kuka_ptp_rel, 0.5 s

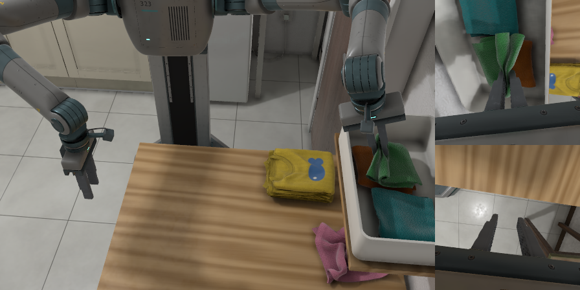R joints 112 30 -125 99 103 -63 -26, 642 -180 192, 7 0 -100, 100 -6 7, 42. L joints 124 45 -127 68 95 -98 10, 669 564 390, -6 38 -92, -8 -92 -37, 10. Torso joints 725. Base. Camera 1388 198 1184, -68 -2 -74, -2 100 -1

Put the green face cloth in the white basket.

L: PTP_REL {A1 -1.30, A2 1.06, A3 1.31, A4 -0.93, A5 1.97, A6 0.81, A7 -1.05}
L: GRIP(5.3)
